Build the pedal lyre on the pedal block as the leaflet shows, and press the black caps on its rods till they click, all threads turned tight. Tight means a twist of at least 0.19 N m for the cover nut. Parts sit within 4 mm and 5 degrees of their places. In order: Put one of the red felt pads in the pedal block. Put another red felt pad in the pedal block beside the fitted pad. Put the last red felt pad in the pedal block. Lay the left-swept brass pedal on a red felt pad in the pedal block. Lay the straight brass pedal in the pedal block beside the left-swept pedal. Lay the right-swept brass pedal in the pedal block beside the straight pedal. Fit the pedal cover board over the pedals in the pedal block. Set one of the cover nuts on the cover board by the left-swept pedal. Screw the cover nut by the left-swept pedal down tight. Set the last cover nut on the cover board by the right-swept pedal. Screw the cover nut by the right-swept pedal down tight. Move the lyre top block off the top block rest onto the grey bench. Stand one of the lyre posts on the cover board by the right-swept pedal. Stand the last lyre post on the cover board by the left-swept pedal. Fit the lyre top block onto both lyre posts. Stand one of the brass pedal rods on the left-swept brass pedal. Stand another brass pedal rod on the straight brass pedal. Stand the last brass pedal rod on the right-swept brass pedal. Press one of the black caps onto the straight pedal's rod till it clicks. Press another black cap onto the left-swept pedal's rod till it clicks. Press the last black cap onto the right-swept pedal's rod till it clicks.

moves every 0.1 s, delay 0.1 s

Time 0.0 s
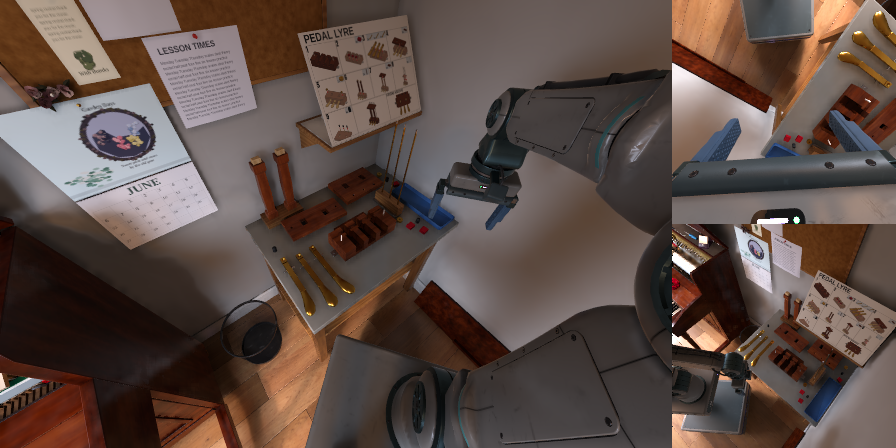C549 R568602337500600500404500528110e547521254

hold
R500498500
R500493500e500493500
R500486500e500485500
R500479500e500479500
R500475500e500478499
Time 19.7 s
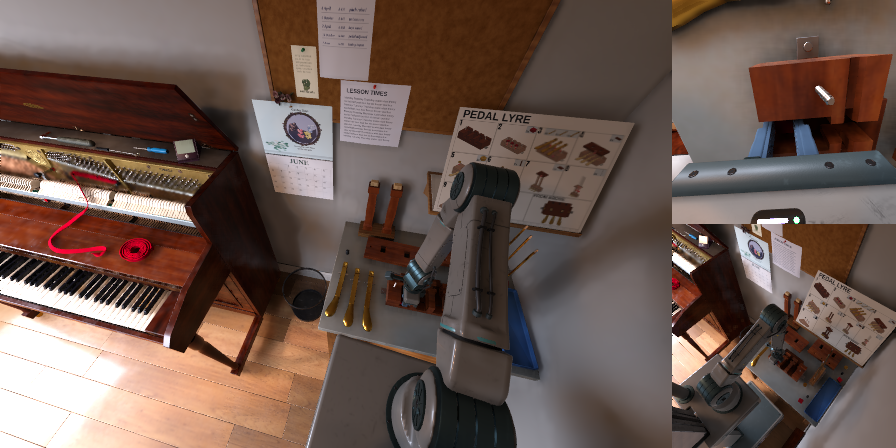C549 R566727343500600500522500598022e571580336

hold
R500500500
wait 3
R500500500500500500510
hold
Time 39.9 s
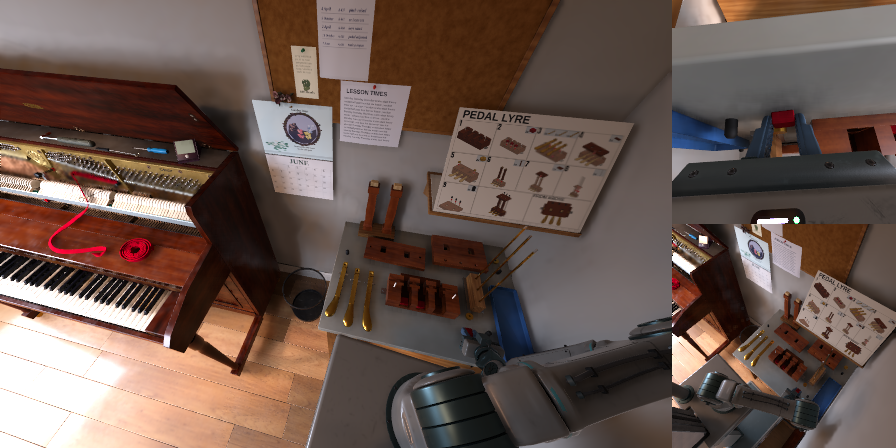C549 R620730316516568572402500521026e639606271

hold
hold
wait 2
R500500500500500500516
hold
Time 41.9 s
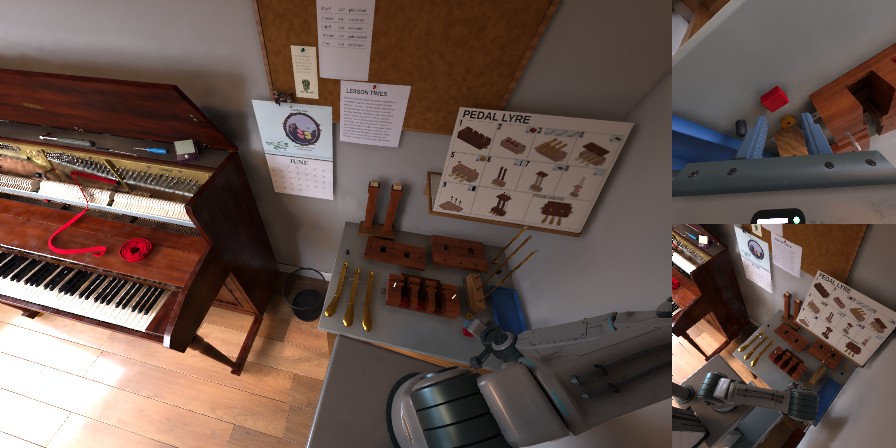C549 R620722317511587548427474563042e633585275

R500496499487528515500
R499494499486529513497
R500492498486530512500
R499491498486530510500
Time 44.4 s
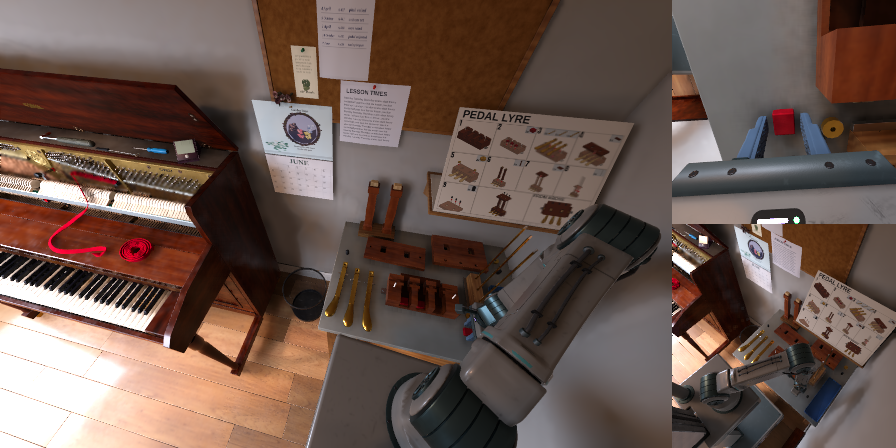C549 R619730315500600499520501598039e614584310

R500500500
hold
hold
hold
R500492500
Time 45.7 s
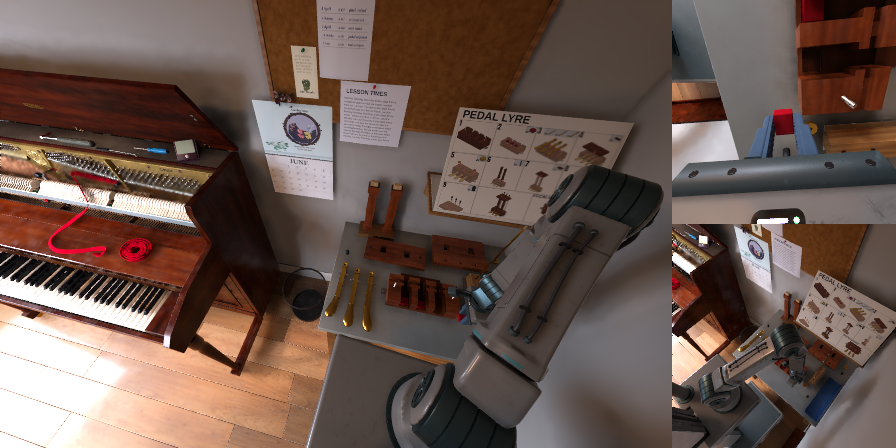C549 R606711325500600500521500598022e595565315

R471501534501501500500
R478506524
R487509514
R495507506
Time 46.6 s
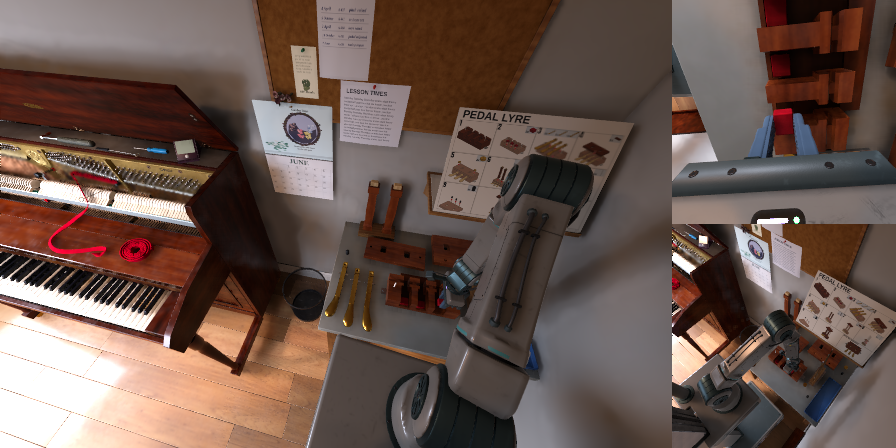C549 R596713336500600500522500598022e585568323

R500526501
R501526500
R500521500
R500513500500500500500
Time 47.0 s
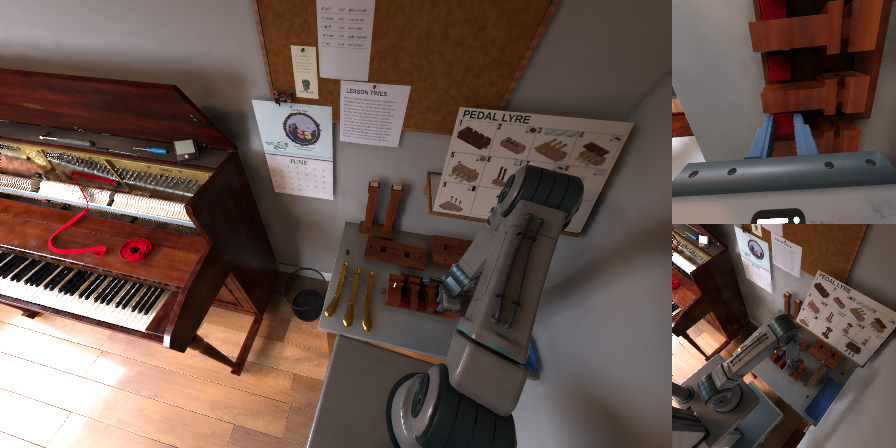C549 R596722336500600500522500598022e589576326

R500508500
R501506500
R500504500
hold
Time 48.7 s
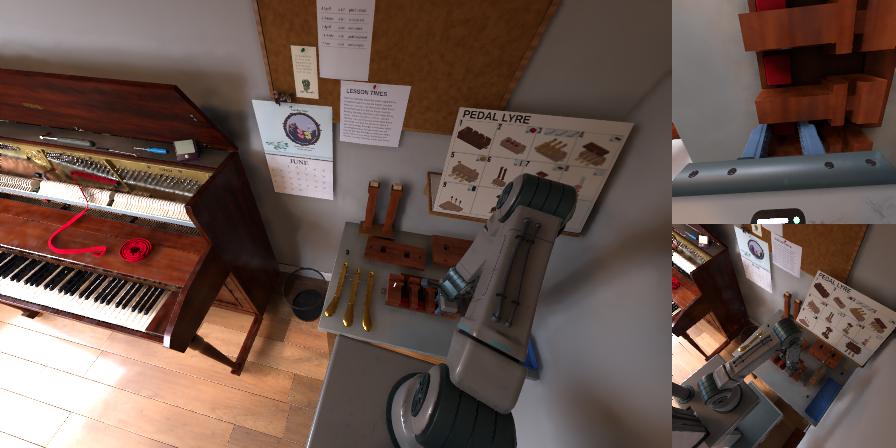C549 R596727336500600500522500598032e591580327

R500473500
R497472499499499500500
R483473502499491500500
R465478503499483500500
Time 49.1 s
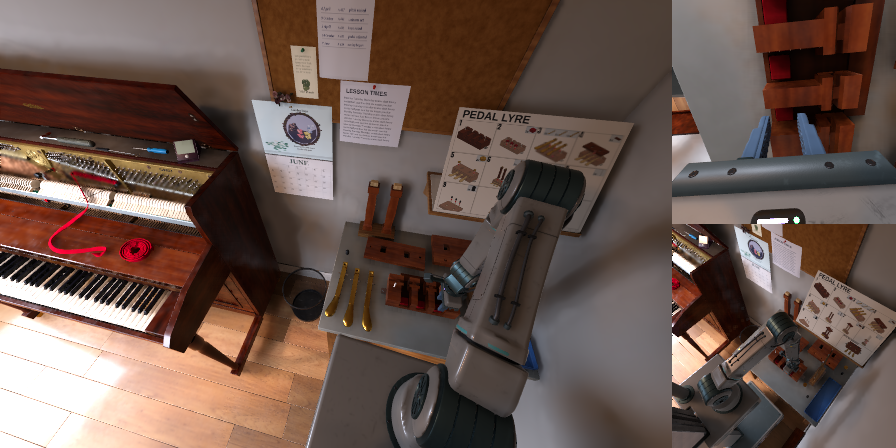C549 R595716336500600500520500598032e586571325

R451487505499476501500
R445496506499473501500
R443501507499472501500
R442502506499471500503
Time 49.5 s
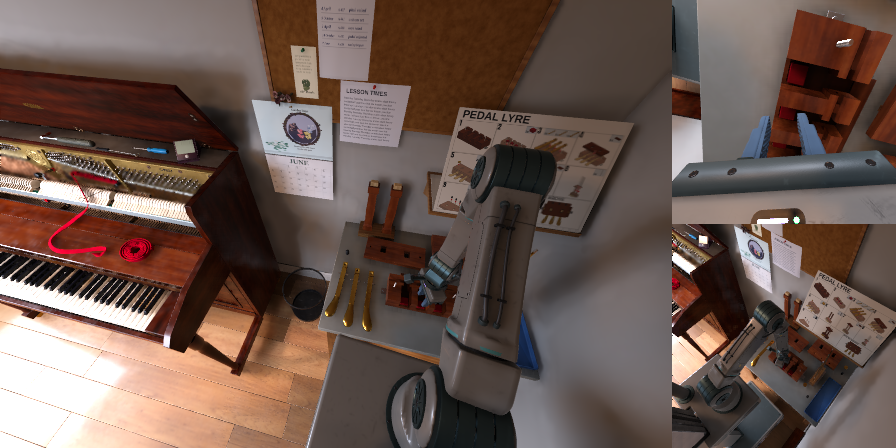C549 R572712338500600498481501598032e568565329

R442501507499472500500
R442501508500472501500
R443501509500473502500
R443500510500473501500
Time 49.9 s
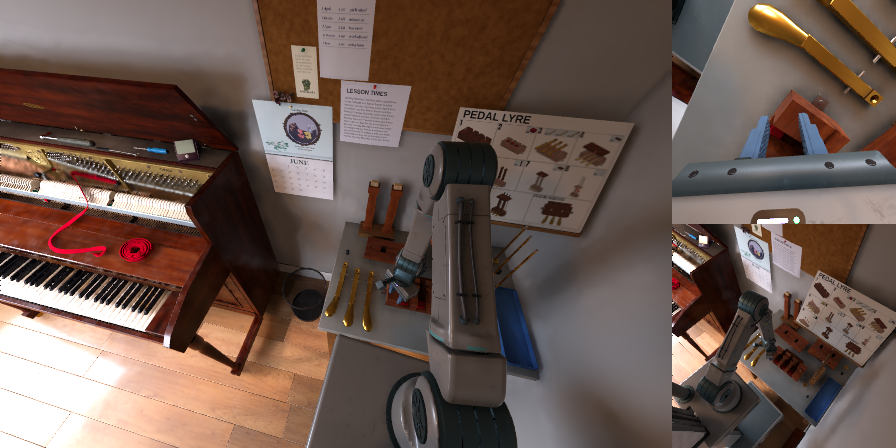C549 R551712341500600498448502585035e552565332

R443499511500474501500
R442499512500474501500
R444499513501474501500
R444500513501474500500
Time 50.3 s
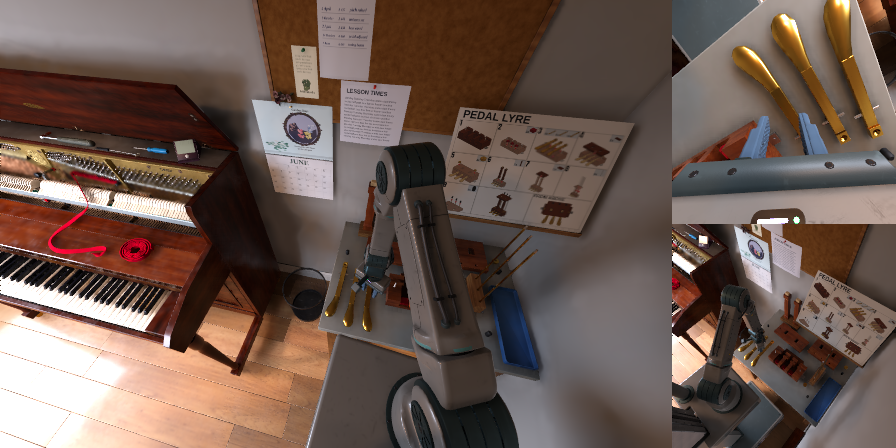C549 R527712345499600498420501560035e531566331

R445502513501476500500
R449504512501478500500
R463507509501483501500
R477510506501489501500
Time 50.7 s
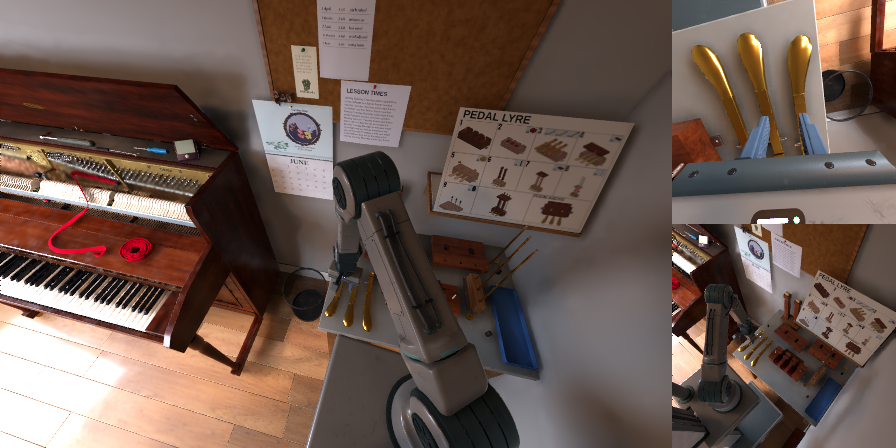C549 R505713350500600499405500530035e513569327

R490508503
hold
hold
hold
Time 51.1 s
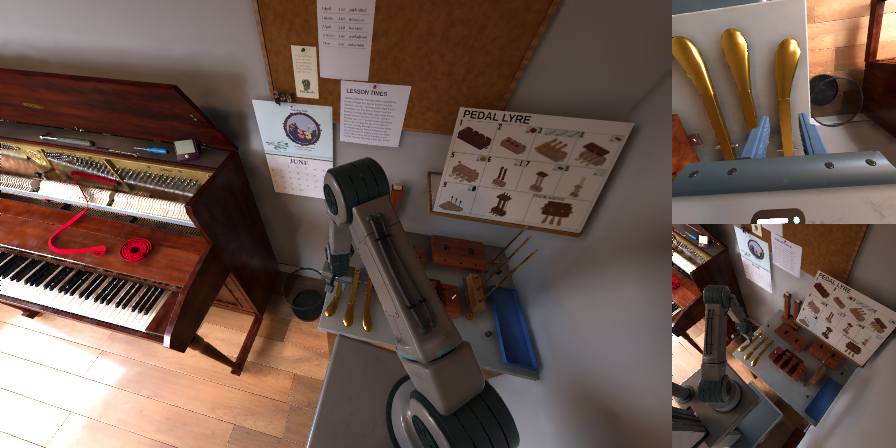C549 R501715351500600500403500524035e509572327

R500502499498500500500
R500505498495500501500
R500510497491500502500
R500513497488500503500
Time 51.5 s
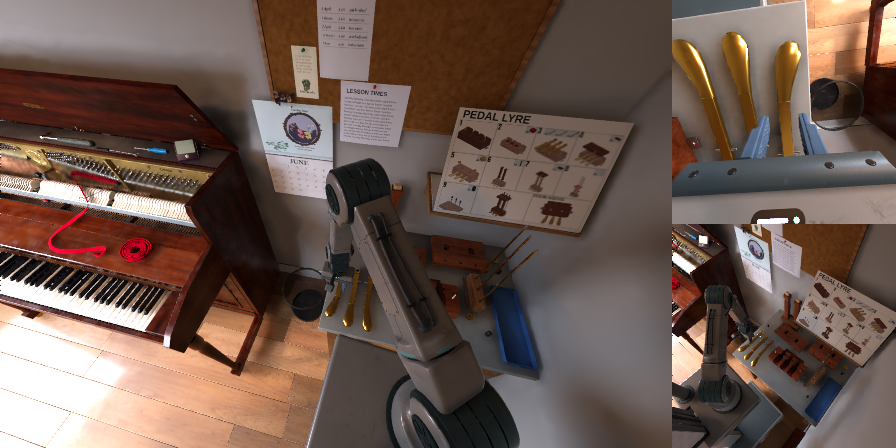C549 R501717351499600495403500524035e510573328

R499517497488500503500
R499519497491501503500
R500520498495501501500
R500520499
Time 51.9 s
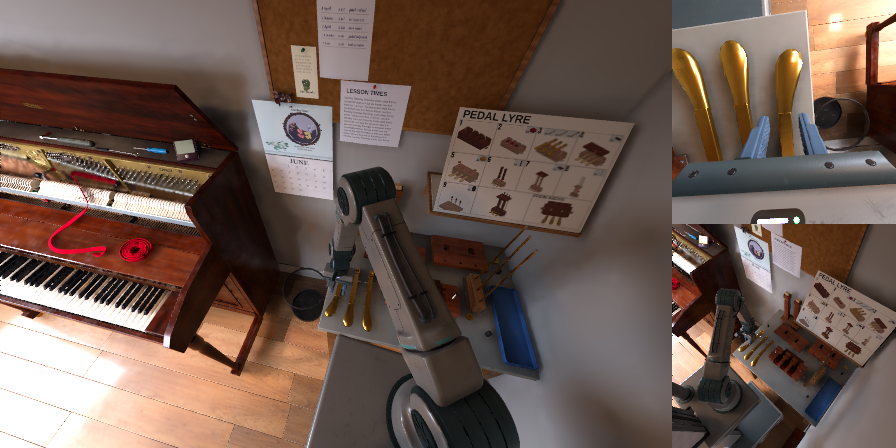C549 R501724349495598480403500525035e515582334

R500517500
R500512500
R500506501
hold
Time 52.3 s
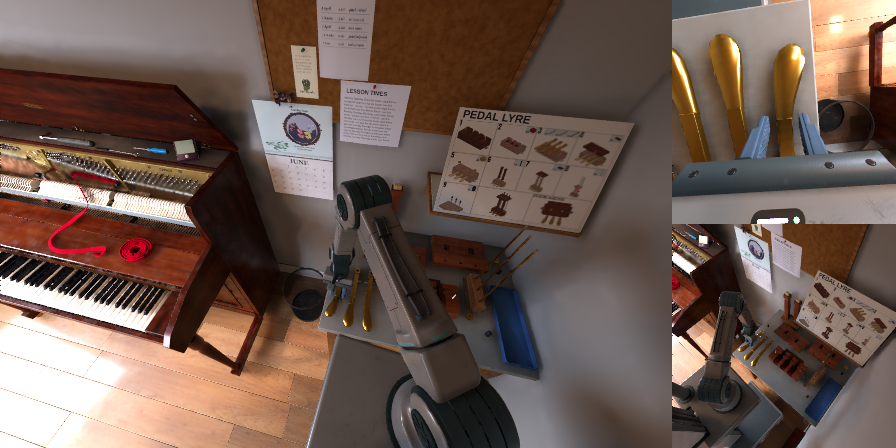C549 R501730349495598480403501525035e515588337

hold
hold
R500500500500500500465
hold
hold
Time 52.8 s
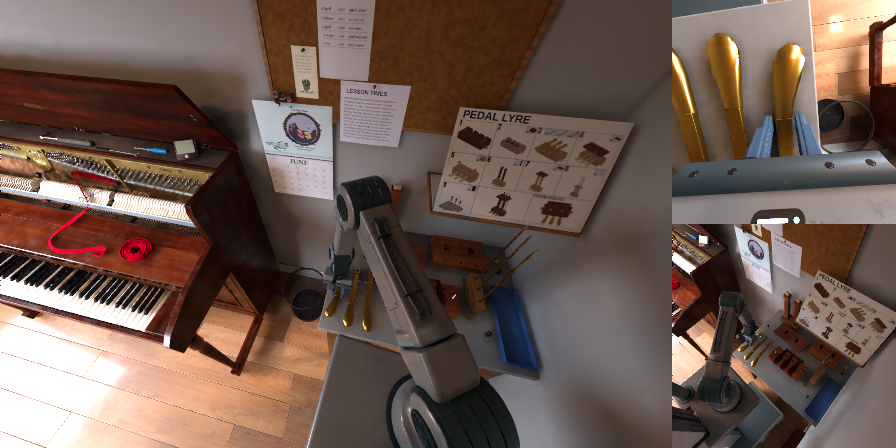C549 R501730350495598480403500525020e515589337

hold
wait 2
R501491499
R504481498
R516470496501499500500
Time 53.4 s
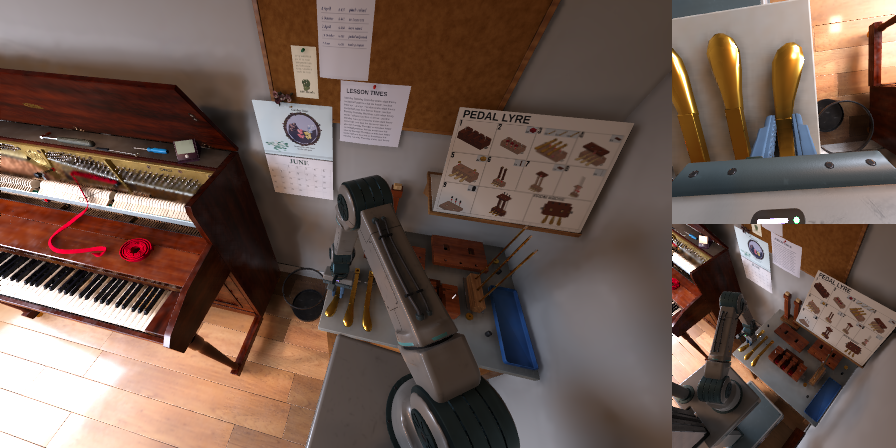C549 R501730349495598479403500525020e515588337

R531466492
R544468489
R550473486501500500500
R552477485
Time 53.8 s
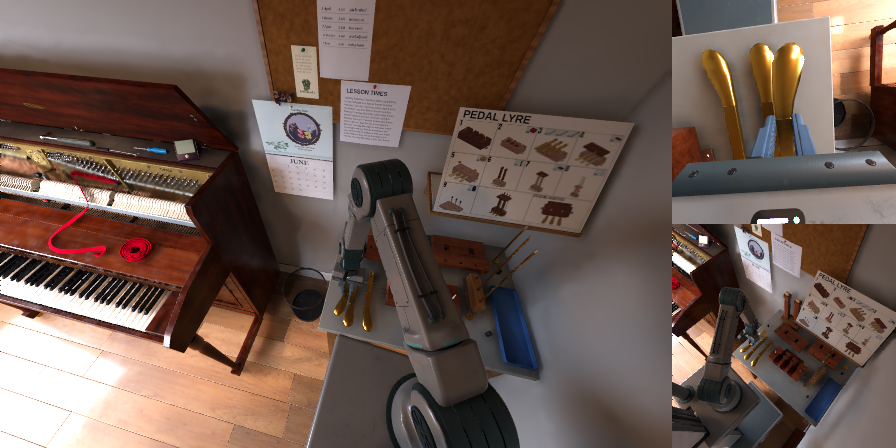C549 R512718347495598480403500524020e523575334

R553478485501500499500
R553477486501500499500
R553477486
R554481485501500499500
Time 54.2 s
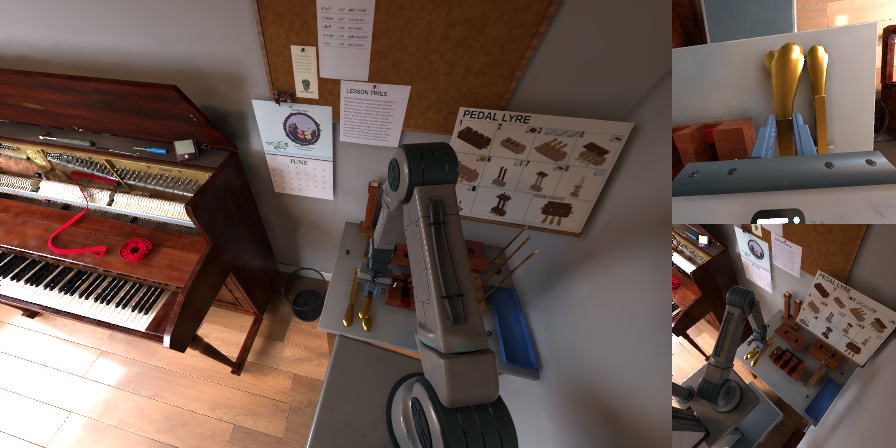C549 R534709341496598482403500524020e539565331

R554487485501499499500
R551502487499499500500
R544516490498498501500
R529524494498498501500
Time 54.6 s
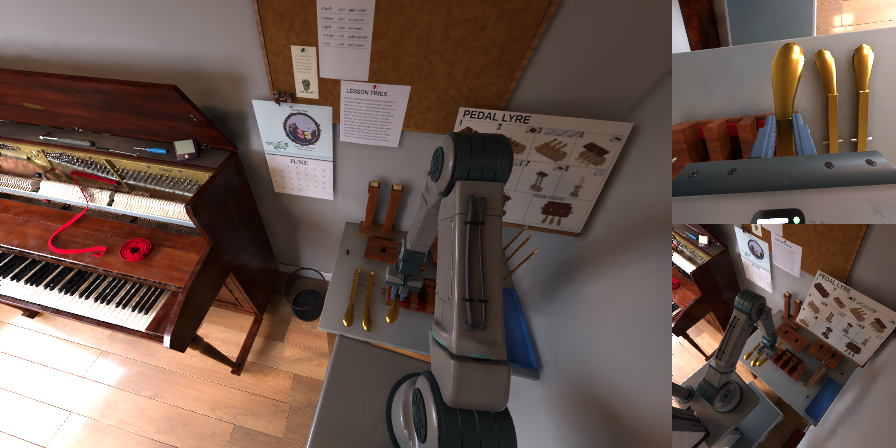C549 R556704335497598482403501523020e555560328

R514520498499499501500
R504511499
hold
hold
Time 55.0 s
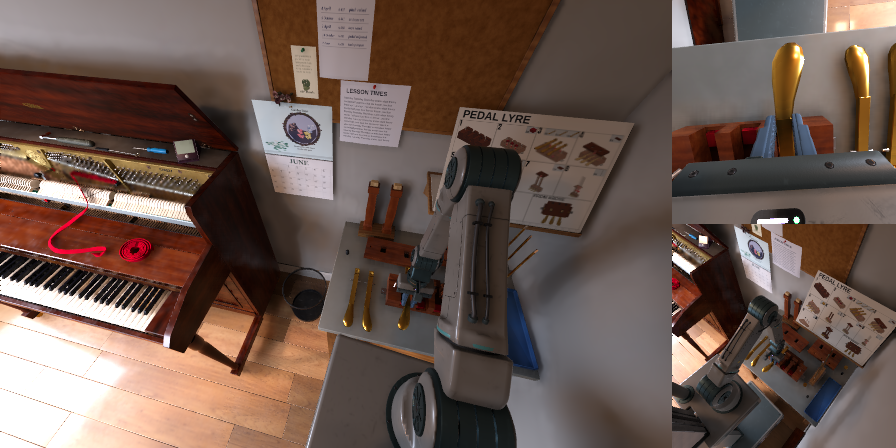C549 R564713333495598479402500521020e563568332

hold
hold
R500504500
R499510500
R499515501
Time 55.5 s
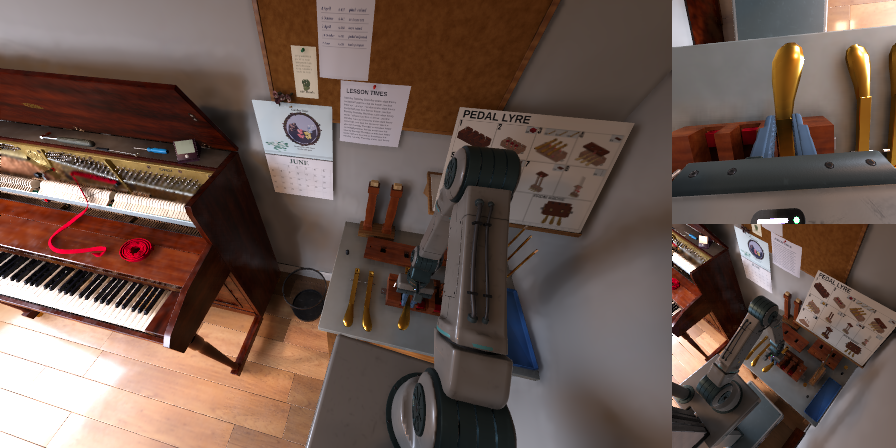C549 R564713333495598480402500521020e563568332

R500516501
R500514500
R500511500
R500508500
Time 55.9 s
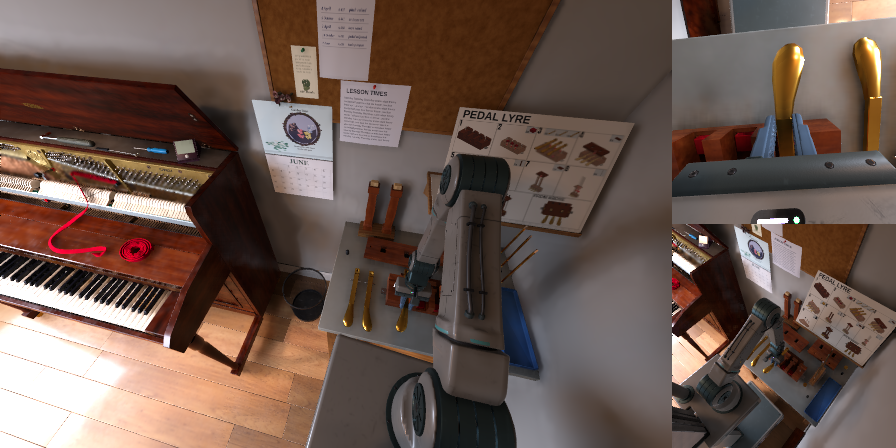C549 R564720334495598480402500521020e564575335

R500506500
hold
hold
hold
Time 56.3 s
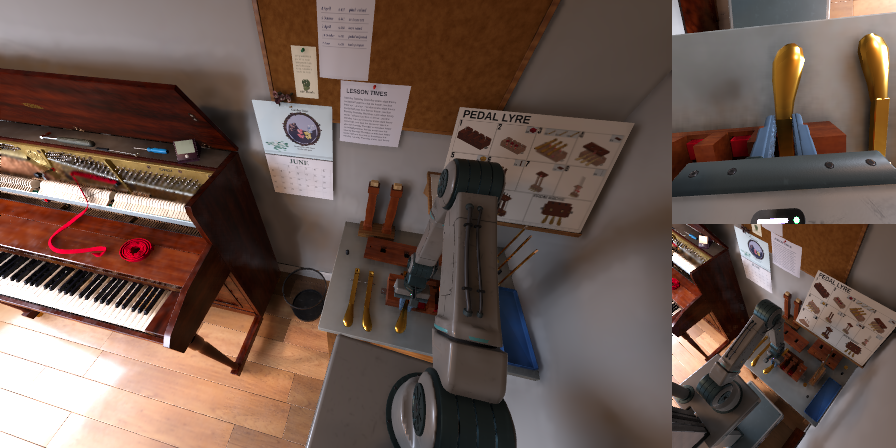C549 R563723334495598480402500521020e564578336

R500500500500500500510
R500500500500500500508
hold
hold
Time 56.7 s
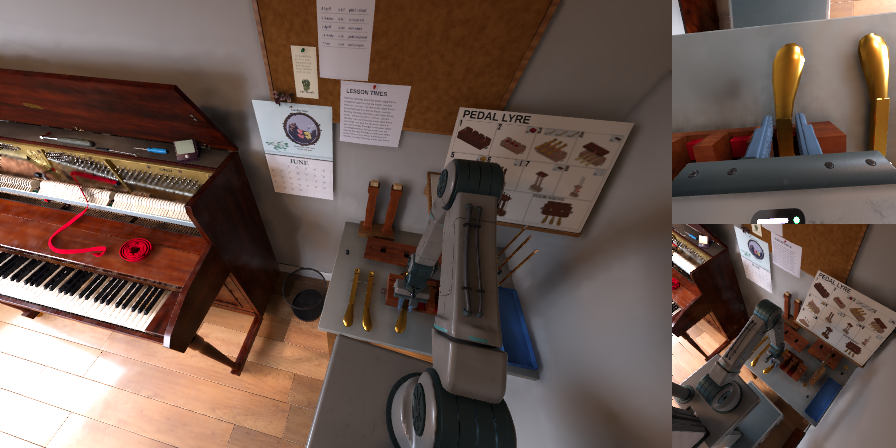C549 R563723334495598480402500521028e564578337

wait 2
R500491498
R500481497
R499472497
R495471498501500500503
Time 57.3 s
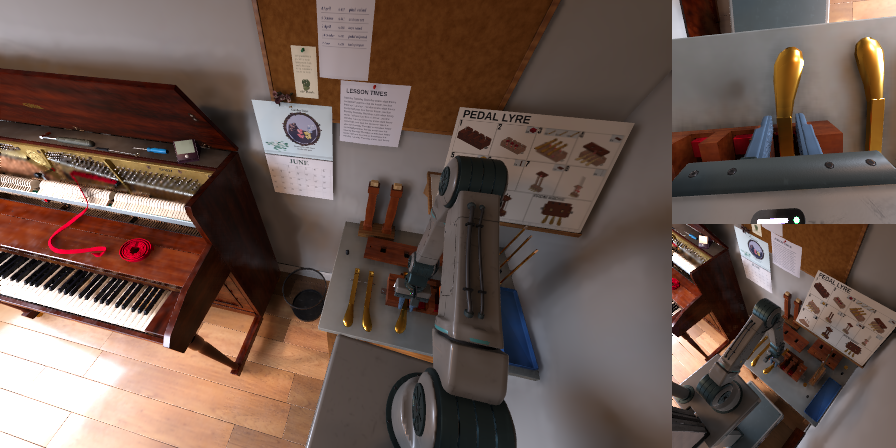C549 R563720333495598480402500521028e564574335

R478478503503500499500
R460489508504500498500
R448500512505500498500
R445506514506500498504
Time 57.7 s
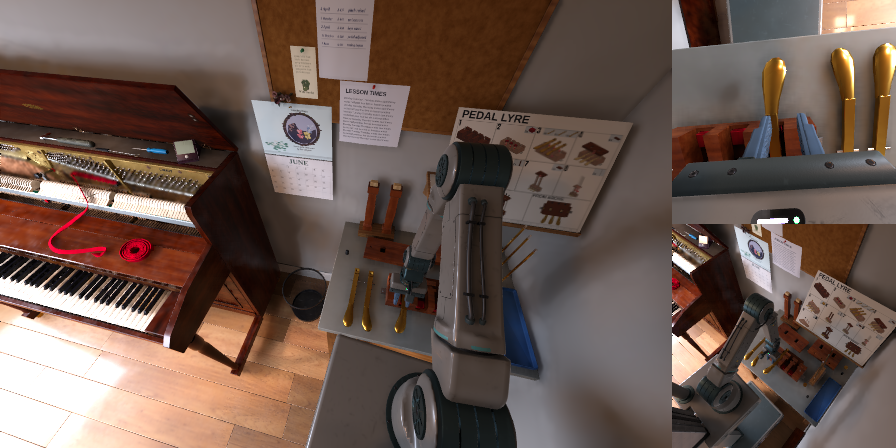C549 R555711334497599483402500521031e555565332

R444506513507500499500
R443502513507500499500
R444500513507500499500
R448501513507500499500
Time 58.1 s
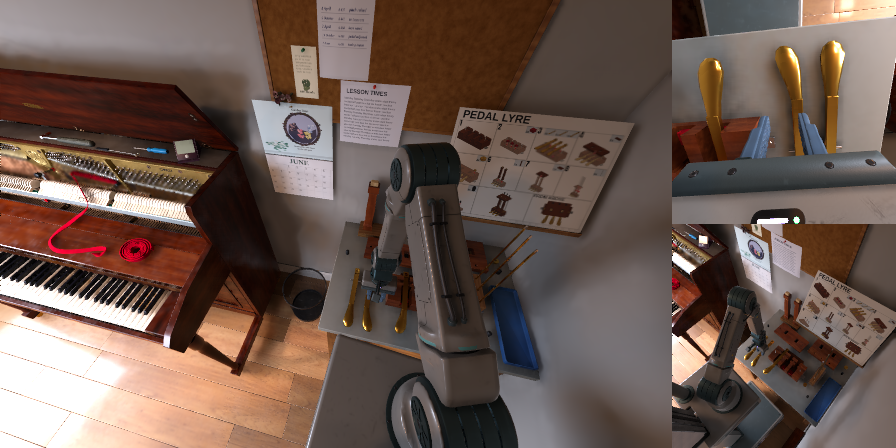C549 R532712339499600492402500521035e535566332

R463506509506500499500
R479511505
R491509503
hold
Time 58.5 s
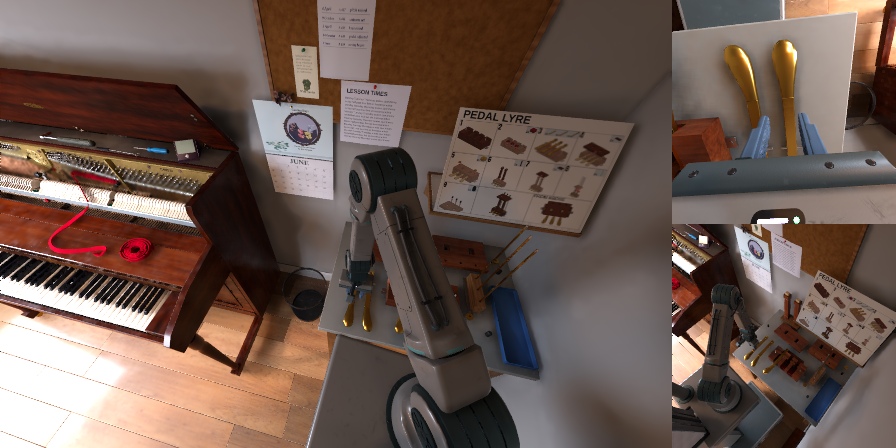C549 R516715343500600500402500522035e520569330

hold
hold
R500504498497500501500
R500508496493500502500
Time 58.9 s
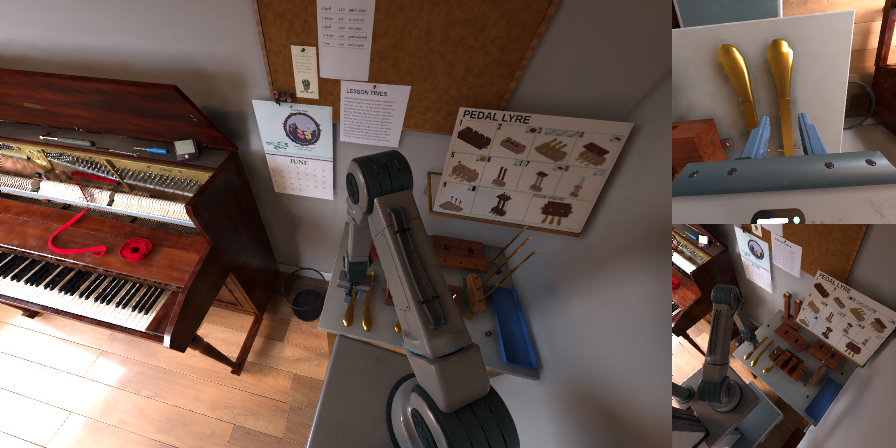C549 R515716344500600500402500522035e519570330

R499513495488499503500
R499516495486499503500
R499522496489500503500
R499526497494500502500
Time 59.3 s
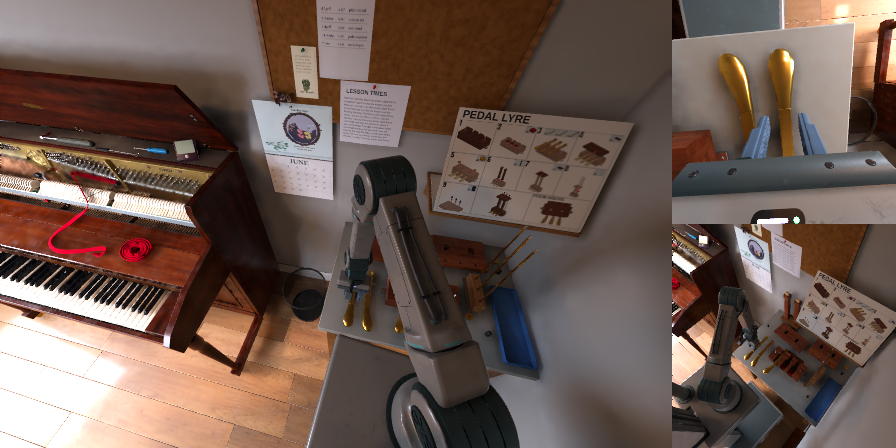C549 R514720342497599485402500521035e523576334

R500523499
R500517500
R500509500
hold
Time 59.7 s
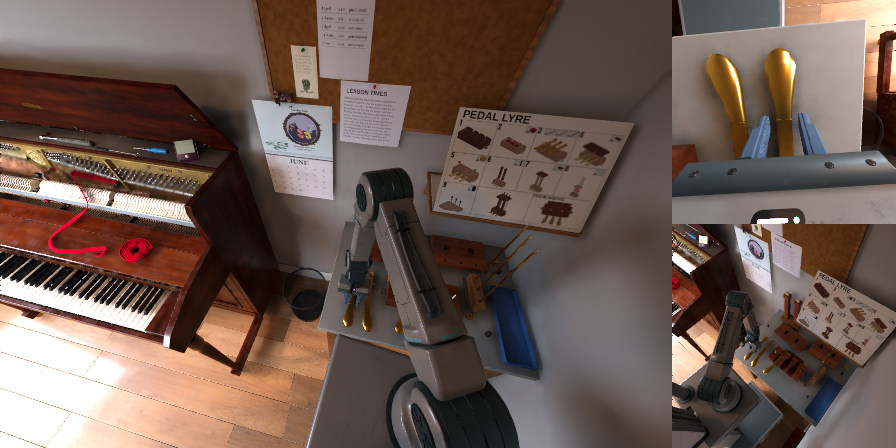C549 R514730341495598480402500521035e525585339

hold
hold
R500500500500500500465
hold
hold
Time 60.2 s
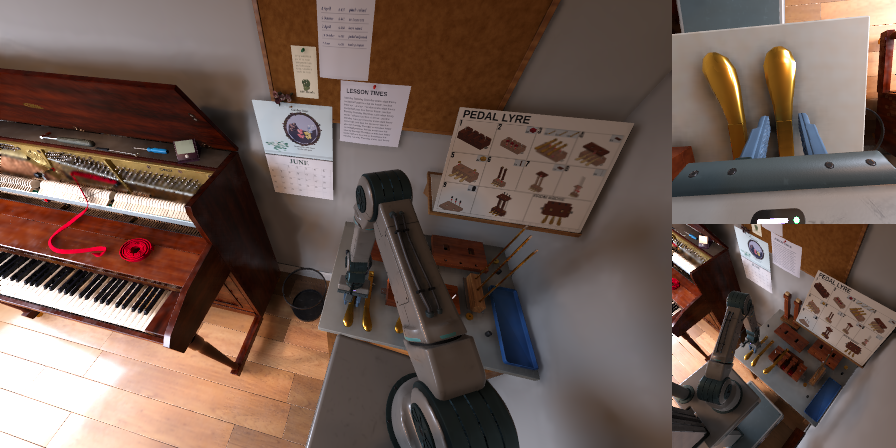C549 R514730341495598480402499521029e525586339

hold
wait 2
R500490500
R503479499
R514468498
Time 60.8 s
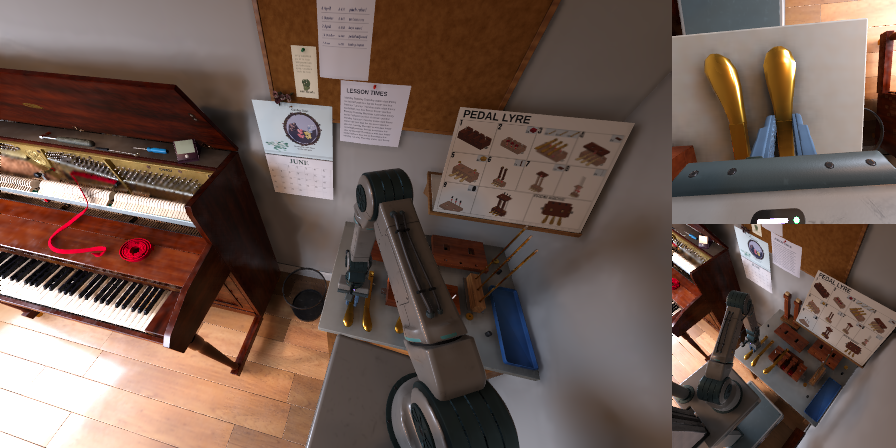C549 R514728341495598480402499521019e525585338

R527462496502500499500
R540462495
R547466493503499500500
R551471492503500500500
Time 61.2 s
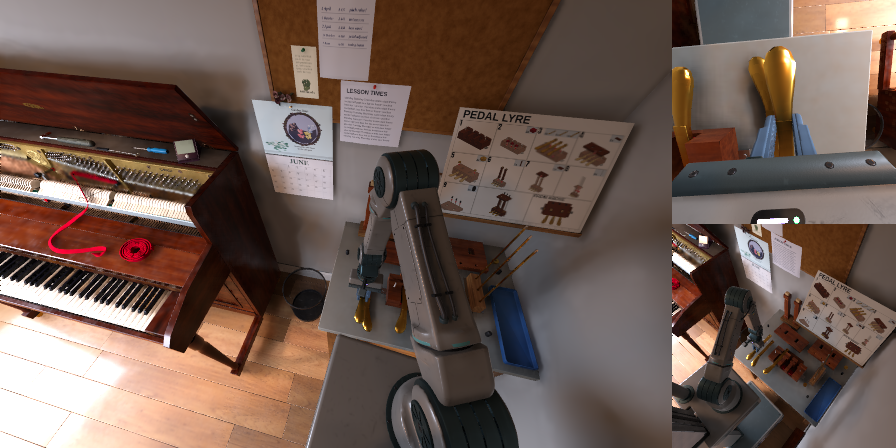C549 R527714339496598482402500520020e532571334

R552473492503500499500
R553478491
R554485490
R556495489499500500500
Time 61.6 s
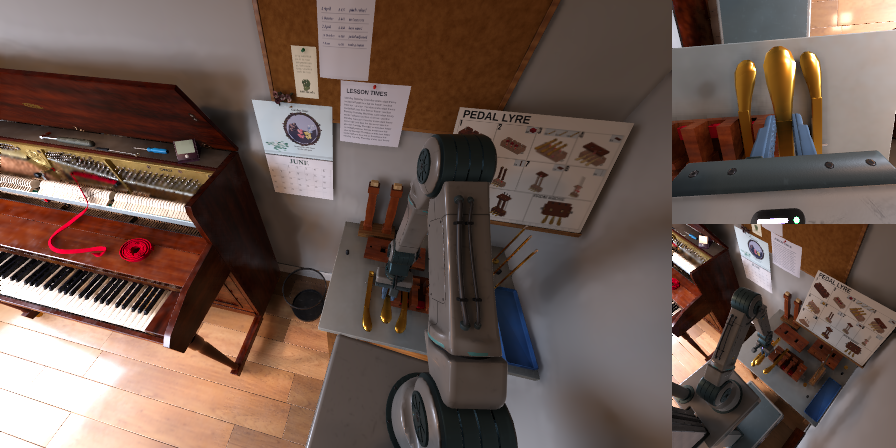C549 R548704336497599485402500520020e548560329

R556504489498501500500
R553512489497501500500
R548516489497501500500
R536517492498501500500
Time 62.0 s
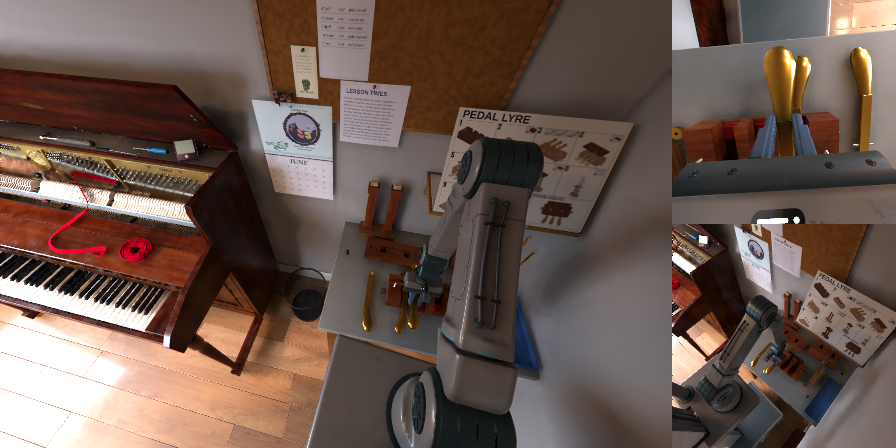C549 R573708331496598481402500521020e569564327

R522514495
R509508498
hold
R500499501500500500500
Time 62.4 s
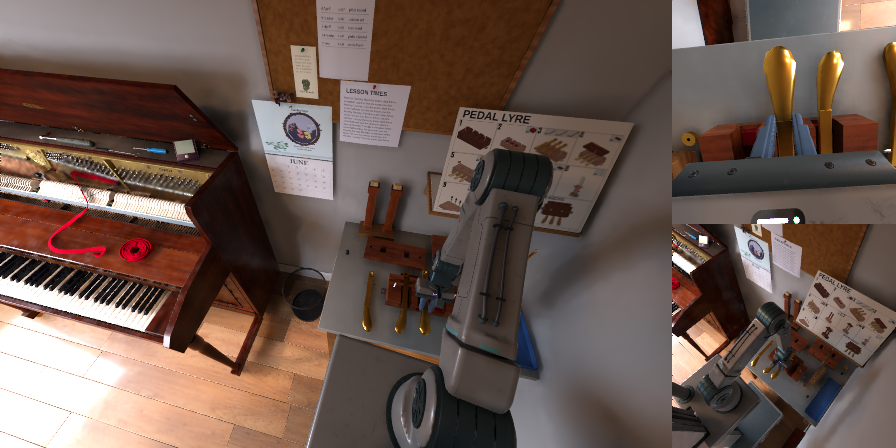C549 R579713330496598480402500521019e574568329

hold
hold
R500503500501500500500
R500509501
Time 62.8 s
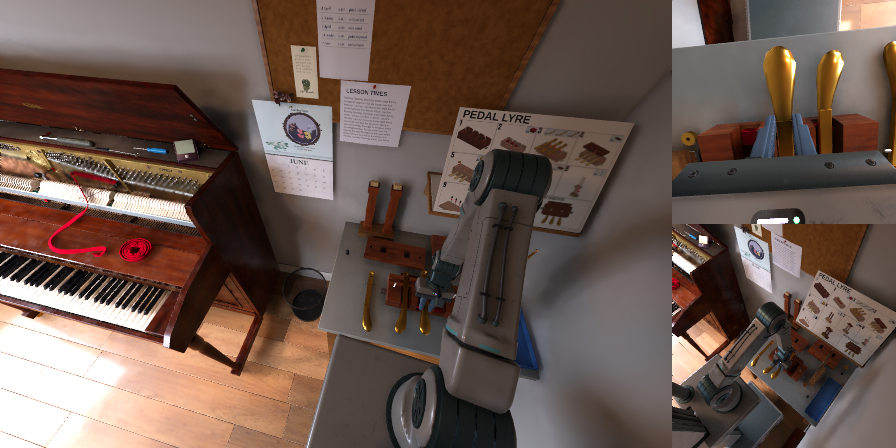C549 R579713330496598480402500521019e574568329

R500515501
R500516501
R500514500
R501512501
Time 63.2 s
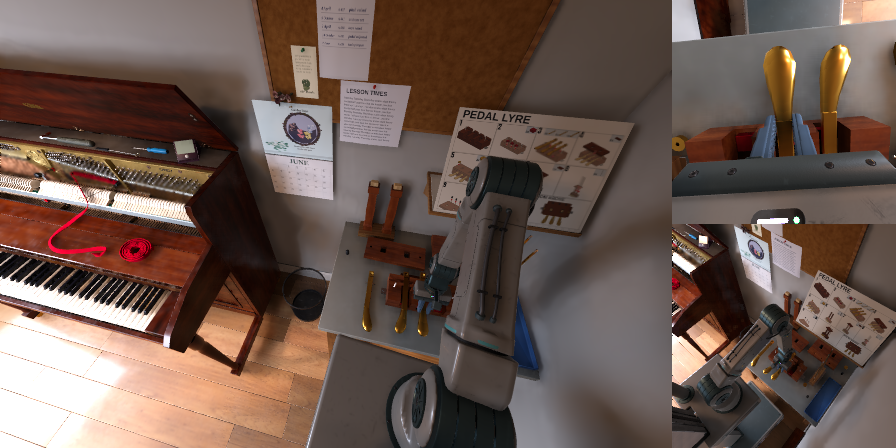C549 R579719330496598480402500521020e575573331

R501509501
R500506501
R500502501
R500500501
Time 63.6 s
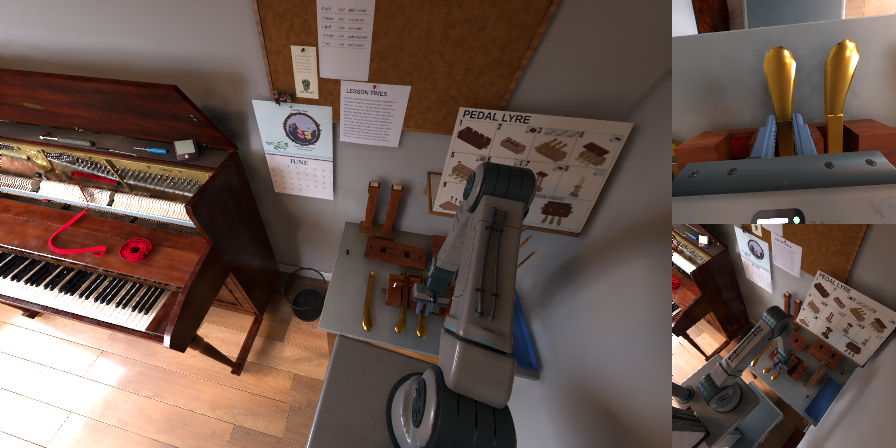C549 R579723330495598480402500521019e576578333

hold
hold
R500500501500500500510
R500500501500500500508
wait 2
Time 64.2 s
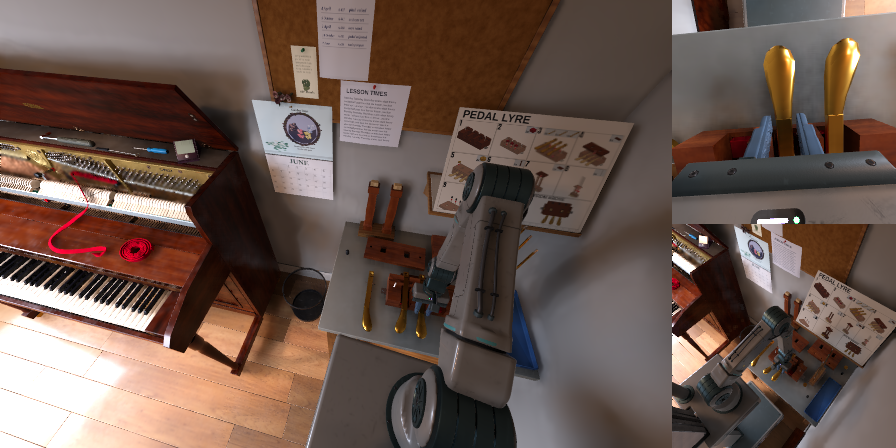C549 R579723330495598480402500521027e576578333

hold
hold
R500490498
R500480497
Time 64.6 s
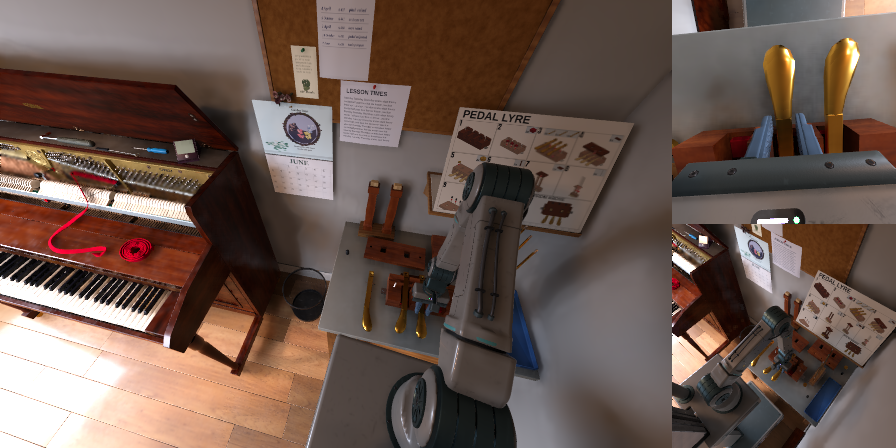C549 R579723330495598480402500521027e576578333

R499472497
R494471498501500500503
R478478503503500499500
R460489508504500498500
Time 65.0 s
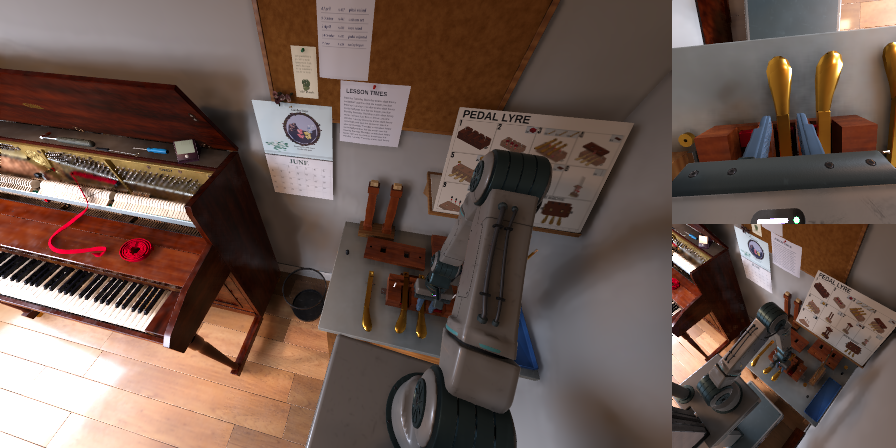C549 R577712329496598481402500521030e574569329

R447499512505500498500
R443505514506500498504
R443505514507500499500
R443502514507500499500
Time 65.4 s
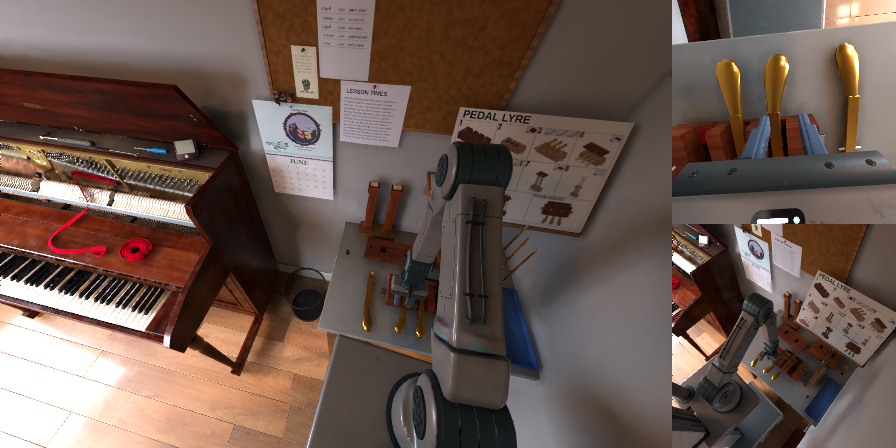C549 R556712334499599489402501522034e558565331

R444500513507500499500
R448502512507499499500
R462507509505499499500
R478511506503500500500
